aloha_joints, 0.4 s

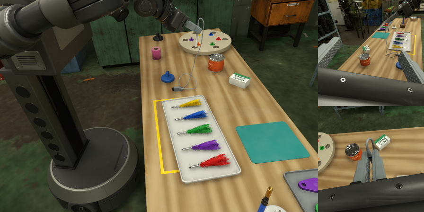R joints 111 19 -97 113 -62 -33 -24, 615 -19 1029, 74 34 -58, 42 -91 0, 7. L joints 11 55 34 129 -61 19 -113, 459 339 1085, 62 -78 -7, -76 -57 -33, 110. Torso joints 626. Base. Camera 624 -804 1337, -16 76 -64, 99 15 -7
[0.186, 0.964, 0.602, 2.260, -1.064, 0.324, -1.980, 1.00, 1.933, 0.324, -1.684, 1.965, -1.088, -0.580, -0.412, 0.06, 0.626, 0.000, 0.000, 0.000]

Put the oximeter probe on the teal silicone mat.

[0.186, 0.964, 0.602, 2.260, -1.064, 0.325, -1.980, 1.00, 1.933, 0.324, -1.684, 1.965, -1.088, -0.580, -0.412, 0.00, 0.626, 0.000, 0.000, 0.000]
